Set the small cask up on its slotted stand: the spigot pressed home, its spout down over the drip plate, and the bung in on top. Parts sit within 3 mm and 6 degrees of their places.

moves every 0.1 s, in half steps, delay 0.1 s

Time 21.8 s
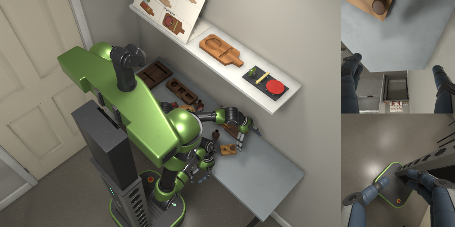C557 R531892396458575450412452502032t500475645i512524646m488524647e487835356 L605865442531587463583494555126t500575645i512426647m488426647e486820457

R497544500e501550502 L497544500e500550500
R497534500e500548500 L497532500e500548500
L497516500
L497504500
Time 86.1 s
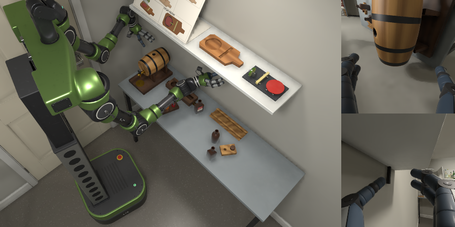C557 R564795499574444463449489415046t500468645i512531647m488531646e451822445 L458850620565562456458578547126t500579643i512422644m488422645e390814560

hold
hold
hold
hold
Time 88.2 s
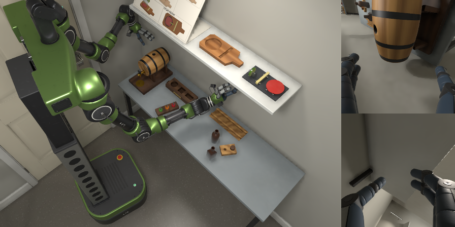C557 R575794480550414499417452472046t500468645i512531647m488531646e456822435 L458849622566562458458577548126t500579643i512422644m488422645e390814561

R539546452414538494500 L496492505501498498500
R541558453413536499500 L498492506501498498500
R542568452412534500500 L496494507503498500500
R543578450409532503500 L496494507503498500500
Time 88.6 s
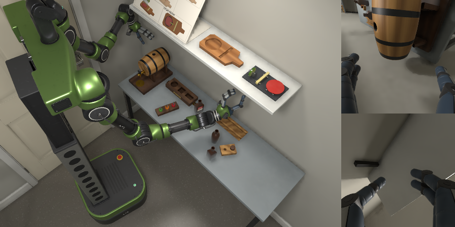C557 R581801474550418529413452513046t500468645i512531647m488531646e458822430 L458848624567562459458577548126t500579643i512422644m488422645e390813561

R544588446410530506500 L496494507503498500500
R546596437412526513500 L496492507501496498500
R546606429417524520500 L495492509503496500500
R546610422430518528500 L495490512503496500500
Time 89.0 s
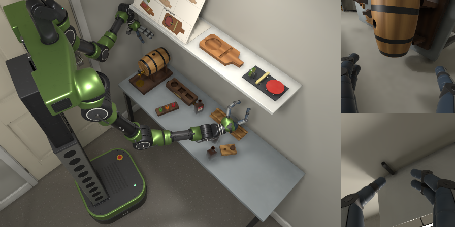C557 R589816466559444558420470552046t500468645i512531647m488531646e460822425 L457847625568563461457576548126t500579643i512422644m488422645e390813562

R545610426447512539500 L497490513504496498500
R544610456465500559500 L497488516504496498500
R535608495476492573500 L496488517504496498500
R515602533466482570500 L496488517504496498500
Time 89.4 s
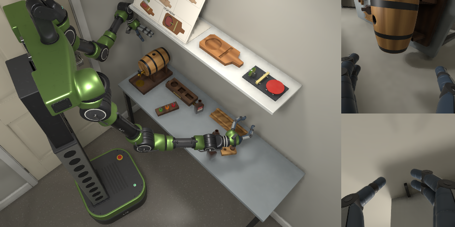C557 R599839454573488568431480570046t500468645i512531647m488531646e463821421 L457846628569563464456576549126t500579643i512422644m488422645e390813563

R492594551447474558500 L497492513504496498500
R476582545427468538500 L496496507
R468574526419466524500 L496496505
R467566502413464514500
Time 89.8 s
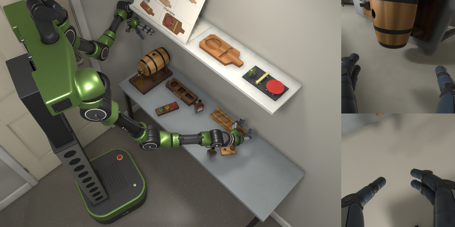C557 R600858461560533573431475568046t500468645i512531647m488531646e470817423 L457844631570563467456575549126t500579643i512422644m488422645e390812563

R467560486413462511500 L499496502
R469552472411460510500 L499498502503498500500
R471544463413460511500
R470534457415458513500 L499496502
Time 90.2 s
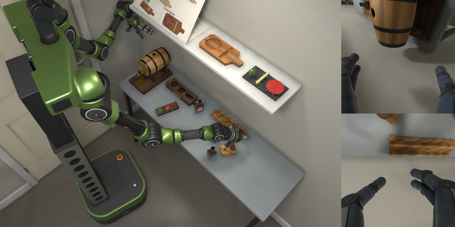C557 R594870459541572556417503556046t500468645i512531647m488531646e472816425 L456844632571563468456575550126t500579643i512422644m488422645e390812564

R470526455415460516500 L500496503
R469516456419462519500 L501496506501498498500
R471508463428466521500 L502498507503496500500
R480514474450476516500 L504496514507492498500
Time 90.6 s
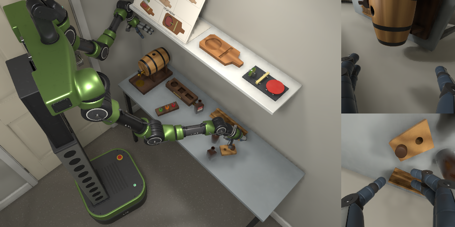C557 R588877451524595519406518528046t500468645i512531647m488531646e474814428 L457844633571563469456574550126t500579643i512422644m488422645e390812564

R489522485471488510500 L506494518508490496500
R496520492 L506494515
R498510496 L502494507504496498500
hold
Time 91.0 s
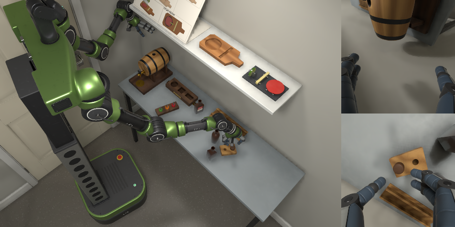C557 R586880447516599498402516513046t500468645i512531647m488531646e477812431 L458843636573563475454573551126t500579643i512422644m488422645e390812564

R497500497500500500500
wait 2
R498498499
L498500499
L497500500
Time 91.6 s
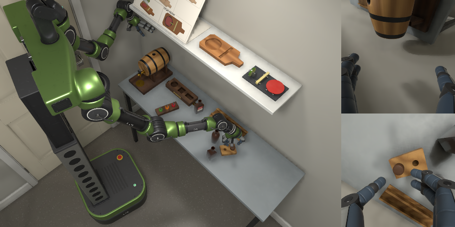C557 R586880447516599498402516513046t500468645i512531647m488531646e477812431 L458843636573563476454573551126t500579643i512422644m488422645e390812564

R497498500 L497500500
hold
hold
hold
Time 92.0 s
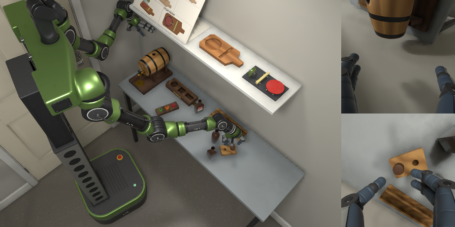C557 R586880447516599498402516513046t500468645i512531647m488531646e477812431 L458843637573563476454573551126t500579643i512422644m488422645e390812564

R503516497
R504534495500498500500
R507546495
R507546495
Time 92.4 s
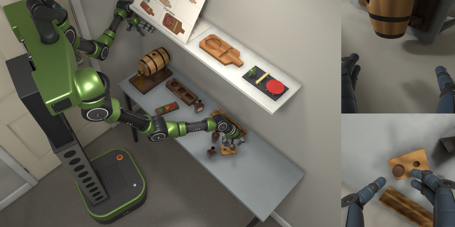C557 R586884447515599498402516513046t500468645i512531647m488531646e478811431 L458843637573563476454573551126t500579643i512422644m488422645e390812564

R505544497
R503538497
R501524498
R500510497
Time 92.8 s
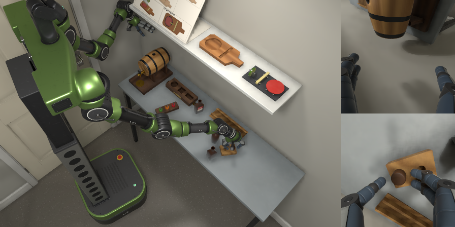C557 R588892447515599498402516513046t500468645i512531647m488531646e483807432 L458844637573563476454573551126t500579643i512422644m488422645e390812564

hold
Rt500504500i500496500m500496500
Rt500511500i500489500m500489500
Rt500511500
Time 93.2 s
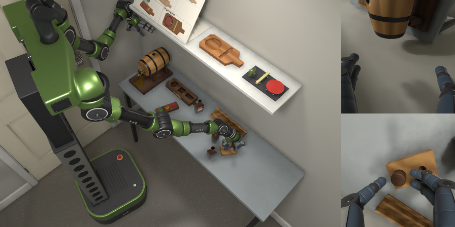C557 R588892447515599498402516513042t500470645i512529646m488529646e485805432 L458844637573563476454573551126t500579643i512422644m488422645e390812564

Rt500511500i500489500m500489500
Rt500501499i500501500m500501500
Rt500508496i500496498m500496498
Rt500518491i500489495m500489495
